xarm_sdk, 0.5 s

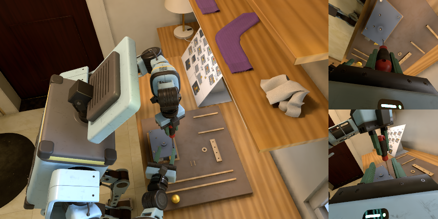R 388 -79 205, 33 94 -6, 94 -33 0, 46. L 423 14 213, 1 0 -100, 91 41 1, 33. Base. Camera 370 -632 1152, 3 63 -78, 99 -14 -7
right.set_servo_cartesian([388.2, -78.7, 205.3, -178.3, -86.8, 68.8])
right.set_gripper_position(358)
left.set_servo_cartesian([423.5, 13.7, 212.6, 179.5, 0.0, 114.1])
left.set_gripper_position(253)
base.move(0.0, 0.0, 0.0)

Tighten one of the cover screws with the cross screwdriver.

right.set_servo_cartesian([388.0, -78.6, 205.2, -178.4, -86.8, 68.9])
left.set_servo_cartesian([423.6, 13.7, 216.4, 179.6, 0.4, 168.4])
left.set_gripper_position(156)
